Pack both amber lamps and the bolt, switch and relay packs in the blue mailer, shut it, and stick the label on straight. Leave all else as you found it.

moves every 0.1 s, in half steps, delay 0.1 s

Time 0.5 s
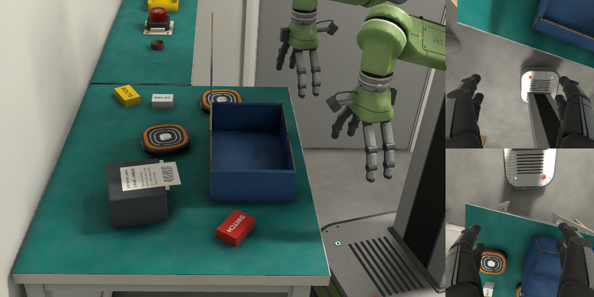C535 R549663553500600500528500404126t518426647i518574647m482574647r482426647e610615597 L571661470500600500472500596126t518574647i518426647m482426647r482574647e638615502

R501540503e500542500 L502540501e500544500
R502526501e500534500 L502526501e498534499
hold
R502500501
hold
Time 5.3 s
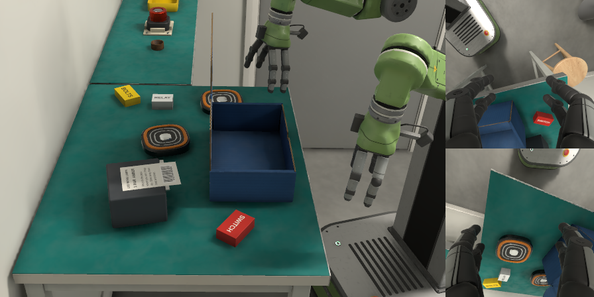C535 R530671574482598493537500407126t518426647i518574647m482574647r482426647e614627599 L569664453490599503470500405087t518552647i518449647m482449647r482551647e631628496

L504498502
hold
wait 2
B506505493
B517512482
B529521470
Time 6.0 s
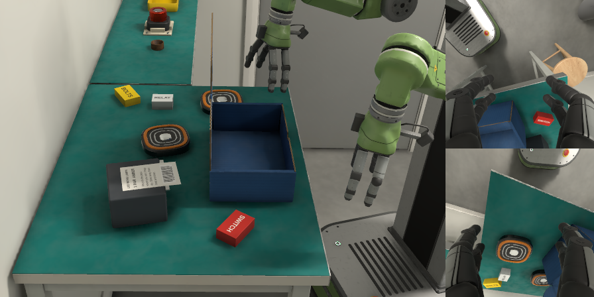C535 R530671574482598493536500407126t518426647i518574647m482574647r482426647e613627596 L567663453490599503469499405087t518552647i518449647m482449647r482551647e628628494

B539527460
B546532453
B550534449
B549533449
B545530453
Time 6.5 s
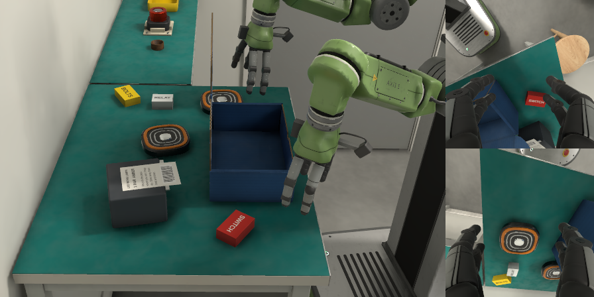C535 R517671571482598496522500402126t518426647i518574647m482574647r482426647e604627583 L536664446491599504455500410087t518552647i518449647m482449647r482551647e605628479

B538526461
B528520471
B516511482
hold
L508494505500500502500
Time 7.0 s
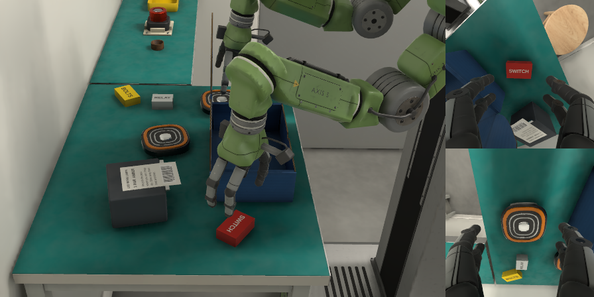C535 R505671571482598498509500400126t518426647i518574647m482574647r482426647e594627572 L508665445492600506444500417087t518552647i518449647m482449647r482551647e581628469

hold
R502500500
hold
hold
hold
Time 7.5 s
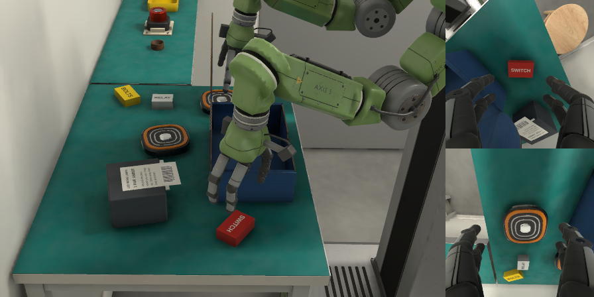C535 R507671572481598498509500400126t518426647i518574647m482574647r482426647e593627572 L509664446491599505444500417087t518552647i518449647m482449647r482551647e581628469

hold
hold
R489522491t500501500i500499500m500499500r500501500
R476546479t500503501i500495502m500495502r500505502
R478560481t500501500i500499500m500499500r500501500
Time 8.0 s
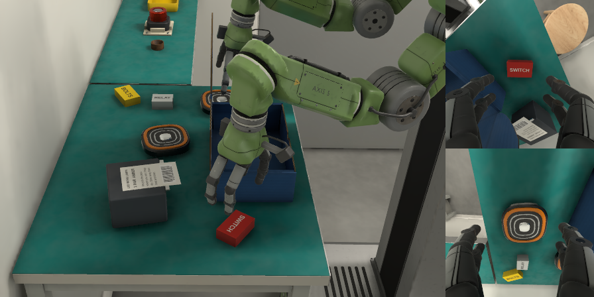C535 R505673571481598498509500400126t518426647i518573647m482573647r482427647e592627572 L509664446491599506444500417087t518552647i518449647m482449647r482551647e581628469

R491562491
R500548498
R504530500500498502500
R504512502
hold
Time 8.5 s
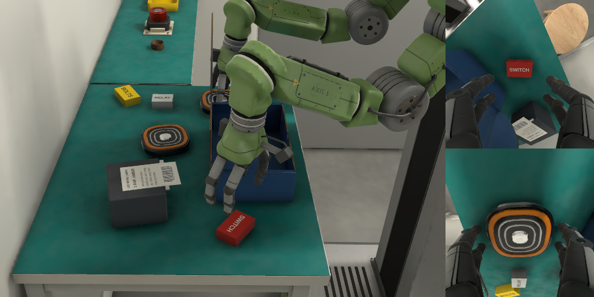C535 R502687568481598498510500400126t518427647i518572647m482572647r482428647e591632572 L508664445491599506444500417087t518552647i518449647m482449647r482551647e581628469

hold
R500500500
hold
hold
Rt500505500i500495500m500495500r500505500
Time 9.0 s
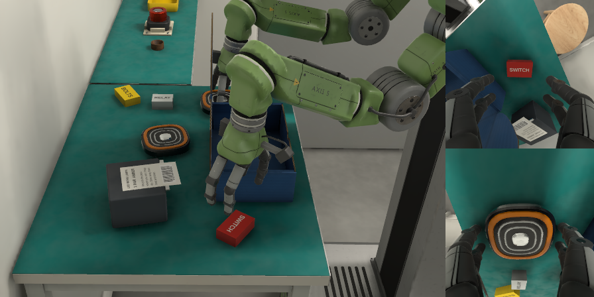C535 R502687568481598498510500400126t518428647i518572647m482572647r482428647e591632572 L508664445491599506444500417087t518552647i518449647m482449647r482551647e581628469

R502500500
R502502500t500504500
Rt500503500i500496500m500496500r500504500
Rt500503500i500496500m500496500r500504500
R502500500i500496500m500496500r500504500
Rt500503500i500496500m500496500r500504500
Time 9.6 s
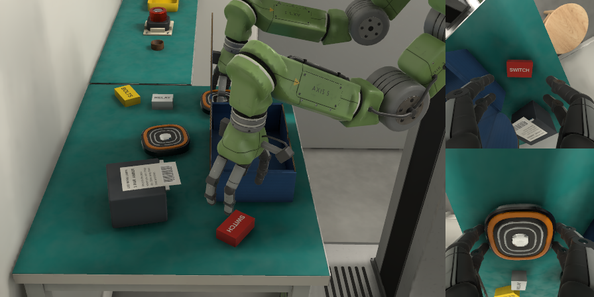C535 R502687568481598498510500400114t518435647i518565647m482564647r482436647e591632572 L508664445491599506444500417087t518552647i518449647m482449647r482551647e581628469

Rt500503500i500495500m500501500r500504500
Rt500503500i500495500r500499500
Rt500504500i500499500m500502500
Rt500501500i500496501m500497500r500503500
Rt500506501i500488502m500489501r500511501
Rt500510502i500481503m500482503r500518502
Rt500513502i500478502m500481502r500520502
Ri500479502
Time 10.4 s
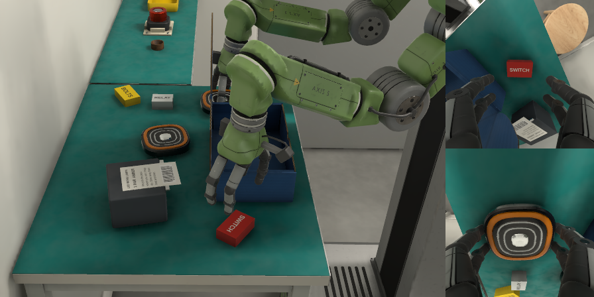C535 R502687568481598498510500400108t518438647i518562647m482562647r482438647e591632572 L509664445491599506444500417087t518552647i518449647m482449647r482551647e581628469

R502494500m500483502
R502466500
R504434496
R522414482500502500500
R540414466500504500500
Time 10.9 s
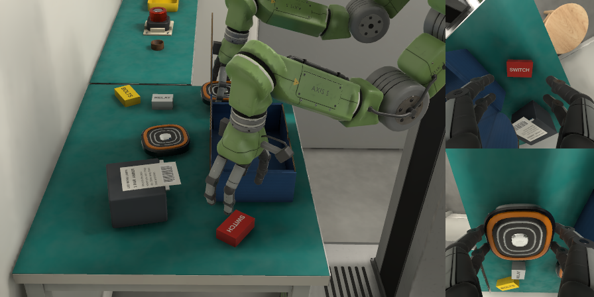C535 R503679568481598498510500400108t518438647i518562647m482562647r482438647e591630572 L508664446491599506444500417087t518552647i518449647m482449647r482551647e581628469

R551426443500504500500
R553442425500506500500
R542458410500506498500
R527472398498506498500
R514484391498504500500
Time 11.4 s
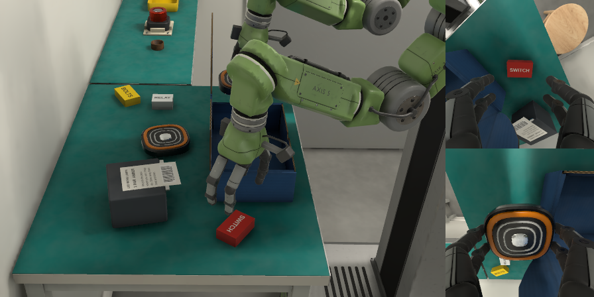C535 R515662546481598500504501400108t518438647i518562647m482562647r482438647e595625573 L509664445491599506444500417087t518552647i518449647m482449647r482551647e581628469

R508492388498504500500e460498481
R504498388e455496469
R502502390498502500500e452496460
R501504398498502500500
R502502412498502500500
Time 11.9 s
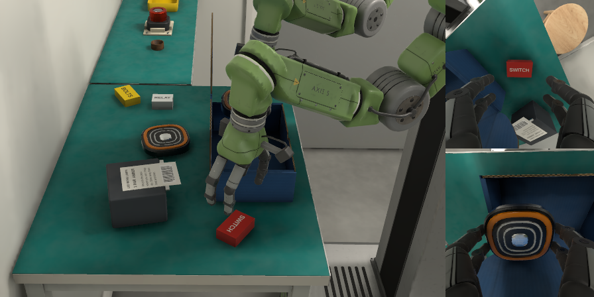C535 R516662520481598501501501400108t518438647i518562647m482562647r482438647e586625567 L508664445491599506444500417087t518552647i518449647m482449647r482551647e581628469

R501500438
R502500462
R502498482 L502498502
hold
hold
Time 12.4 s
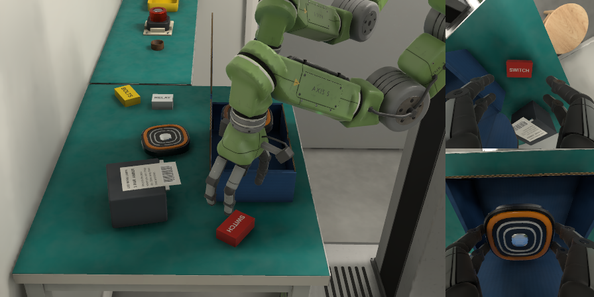C535 R516662508481598500501500400108t518438647i518562647m482562647r482438647e579625560 L508664445491599506444500417087t518552647i518449647m482449647r482551647e581628469

hold
hold
R502530502 L504524500t500498500i500501500m500501500r500499500
R502562502 L506552501t500494500i500505500m500505500r500495500
R500576502 L506568501t500498500i500501500m500501500r500499500
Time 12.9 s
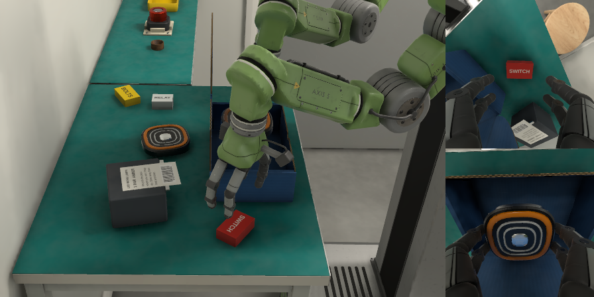C535 R516667508481598500501500400108t518438647i518562647m482562647r482438647e580626560 L509668445492599506444500417086t518551647i518449647m482449647r482551647e581629469

R500574500 L506570501t500496500i500505500m500505500r500495500
R502566500 L506564501t500502500i500499500m500499500r500501500
R502552500 L504554502
R504534502 L502538502
R502520502 L502522502
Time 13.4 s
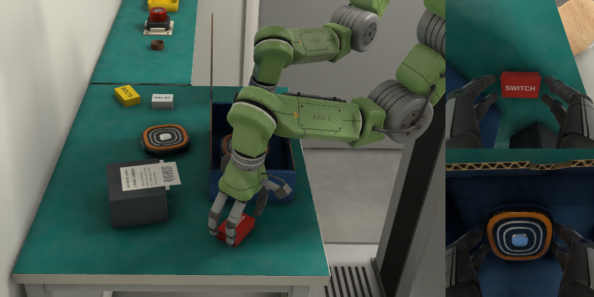C535 R516685508481598500501500400108t518438647i518562647m482562647r482438647e581632562 L509685445492599506444500417083t518549647i518451647m482451647r482549647e585636471

R502508502 L502510502
hold
L502498500500502500500
R502498500
hold
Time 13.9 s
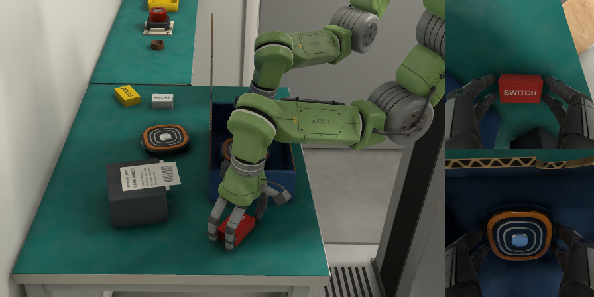C535 R516687508481598500501500400108t518438647i518562647m482562647r482438647e582633562 L509687445491599506443500418083t518550647i518451647m482451647r482549647e585637471

Rt500509501i500485502m500487502r500515502 Lt500497500i500502500m500502500r500498500
R502500500t500503501i500495501m500496501r500505501 L502500502t500495500i500505500m500505500r500495500
Rt500499500i500501500m500501500r500499500
Rt500499500i500501500m500501500r500499500 L502502502i500505500m500505500r500495500
R502498502t500498500i500502500m500502500r500498500 Lt500498500i500505500m500505500r500495500
R502496502t500498500i500502500m500502500r500498500 Li500505500m500505500r500495500
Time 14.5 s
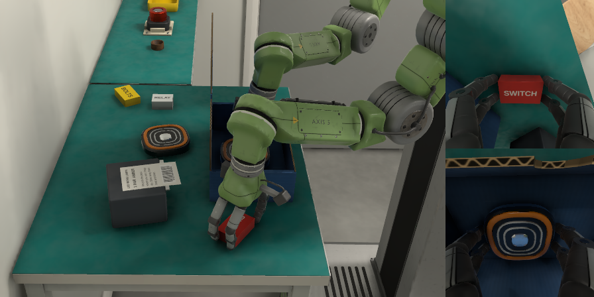C535 R516687508481598500501500400112t518436647i518564646m482564647r482437647e582633562 L509687445492599506443500418073t518545647i518456647m482456647r482544647e585637471

R502494502t500495500i500505500m500505500r500495500 Lt500497500i500505500m500505500r500495500
R502490502t500492500i500509500m500508500r500491500 Lt500496500i500505500m500500499r500500499
R502480502t500492500m500507500r500492500 Lt500496500i500500499
R502454502m500504500 Lt500498500i500504500m500505500r500495500
R502428504 Lt500494499i500512499m500513499r500488499
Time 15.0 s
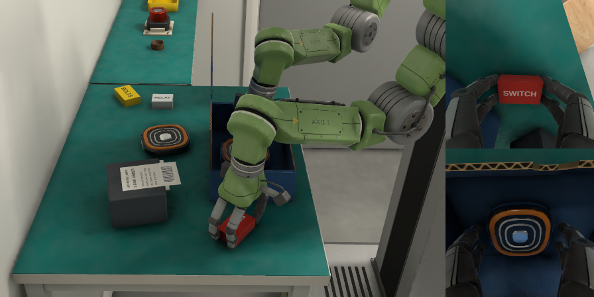C535 R516683508481598500501500400126t518426647i518574646m482573647r482426646e582633562 L509687445492599506443500418068t518542647i518458647m482458646r482543646e585637471

R500414522 Lt500489498i500519497m500519498r500482498
R497416546500500498500 Lt500488498i500519497m500519497r500482497
R494438576500498496500 Li500517497m500517497
R491464598502496496500e523478533 L502492502r500482498e500502500
R490484610502496496500e528482533 L502462502e498504500
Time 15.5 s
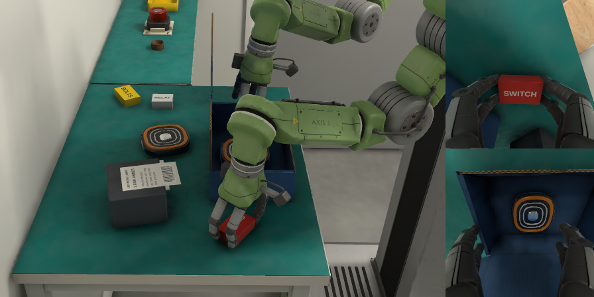C535 R514664522483598499502499400126t518426647i518574646m482574647r482426646e584626566 L509687445491599506443500418064t518541647i518461646m482461646r482541646e585637471

R490494612502496496500 L502428500
R490502612502496496500 L507406495500504500500
R486506611502496496500 L515400488500512500500
R482512609502494496500 L531422477500530500500
R476516608502494496500 L541454476500548498500
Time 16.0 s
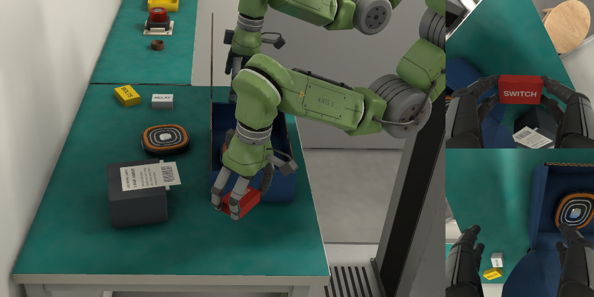C535 R510664551486599498507499400126t518426647i518574646m482574647r482426646e590624571 L513666443491599507435499424064t518541647i518461646m482461646r482541646e583631469

R468524603503496494500 L533480510500558498500
R457530596503496494500 L518496552500562500500
R439538580503494494500 L509502585498562500500
R423540558503492494500 L503502603498558498500
R412526516503492494500 L500498611500548498500
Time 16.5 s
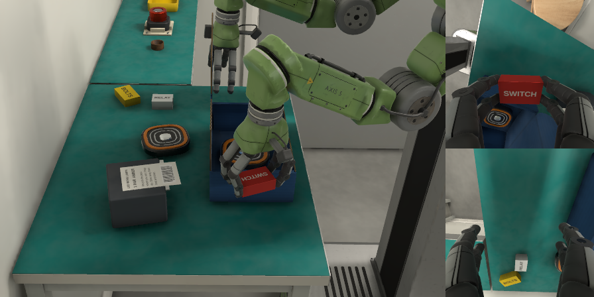C535 R499671572492600498512499401126t518426647i518574646m482574647r482426646e582625572 L517663454496600509406499465064t518541647i518461646m482461646r482541646e587630472

R406508477503492494500 L502496611502540500500
R409490448503492494500 L503494601502532500500
R419480431502492496500 L502494587502524500500
R431478430500492496500 L503494563504516500500
R443480437500494498500 L504496539504510498500
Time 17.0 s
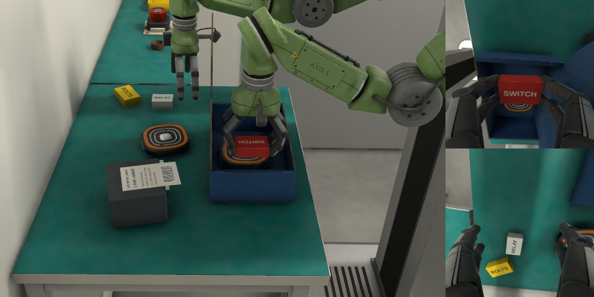C535 R476671563498600500519500402126t518426647i518574646m482574647r482426646e555620570 L517662481499600509400499496064t518541647i518461646m482461646r482541646e590628473

R459486455500496498500 L502498518
R475490473 L501498506500500500500
R489494487
hold
R504500500
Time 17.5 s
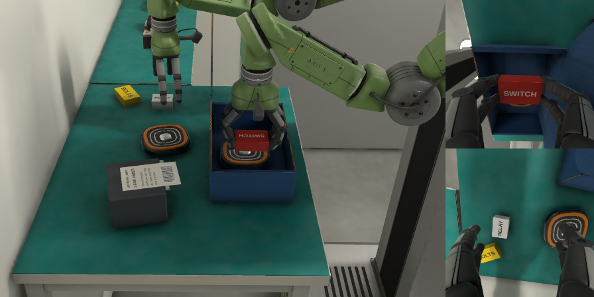C535 R467669554500600500521500402126t518426647i518574646m482574647r482426646e543614565 L517662484500600510400500499064t518541647i518461646m482461646r482541646e589628473

hold
hold
hold
L500500500
hold
hold
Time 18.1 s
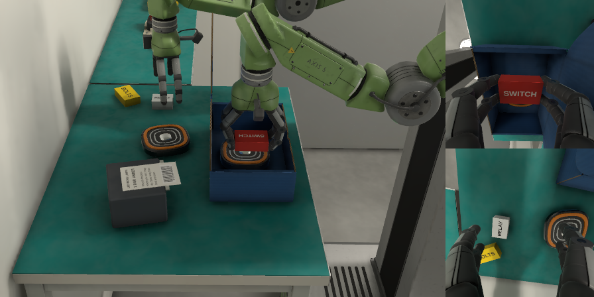C535 R467669554500600500521500402126t518426647i518574646m482574647r482426646e543614565 L517662484500599510400500499064t518541647i518461646m482461646r482541646e589628473

hold
L499528494
L497560488e508526499
Re498498500 L499576492e514526500
L500578496
L502568500
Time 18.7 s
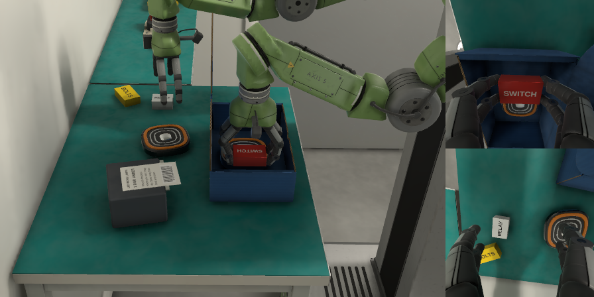C535 R467669554500600500521500402126t518426647i518574646m482574647r482426646e544614565 L517673483500599510400501499064t518541647i518461646m482461646r482541646e591632473

L502552500
L502536500
L502522500
L502510500
L502502500
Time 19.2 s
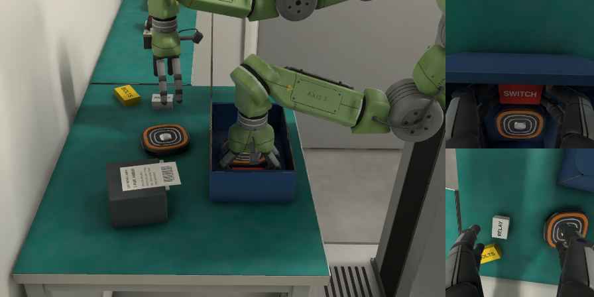C535 R467669554500600500521500402126t518426647i518574646m482574647r482426646e544614565 L517687483500599510400500499064t518541647i518461646m482461646r482541646e593637473

hold
hold
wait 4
L504498502
hold
L502498500
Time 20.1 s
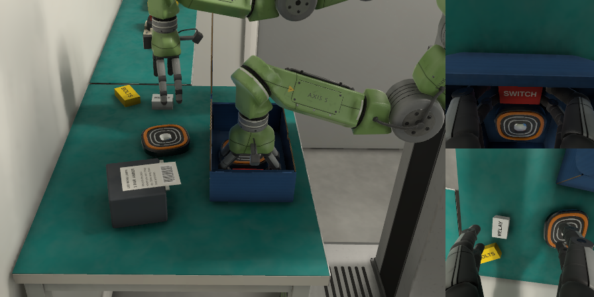C535 R467669554500600500521500402126t518426647i518574646m482574647r482426646e544614565 L517687483500599510400500499064t518541647i518461646m482461646r482541646e593637473

hold
Lt500495499i500509499m500508499r500491499
Lt500501500i500501500m500501500r500499500
Li500499500m500499500r500501500
Lt500501500i500498500m500499500r500501500
Lt500501500i500498500m500498500r500501500
Lt500502500i500498500m500498500r500502500
Lt500505500i500494500m500493500r500505500
Lt500504500m500495500
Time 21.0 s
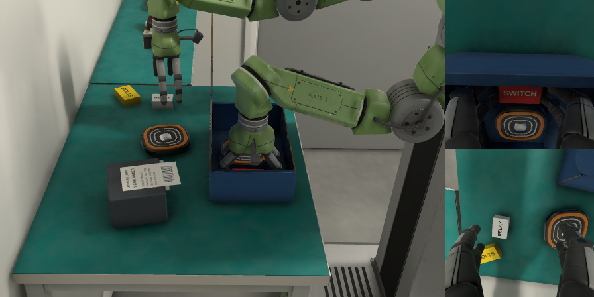C535 R467669554500600500521500402126t518426647i518574646m482574647r482426646e544614565 L517687483500599510400500499071t518545647i518458647m482457646r482544646e593637473

Lt500502500r500503500
hold
L502486500
L502464500
L499458494
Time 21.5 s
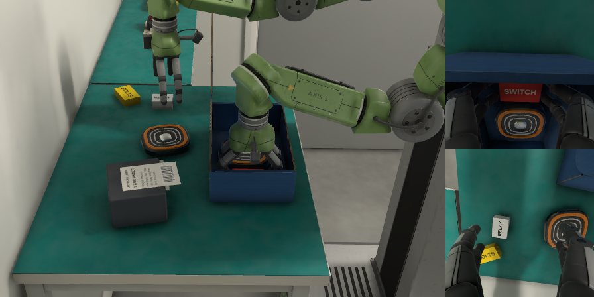C535 R467669554500600500521500402126t518426647i518574646m482574647r482426646e544614565 L517685483500599510400500499079t518548647i518453646m482453646r482547646e593637473

L494472483
L492488477
L496496477
L499498476
L501500474
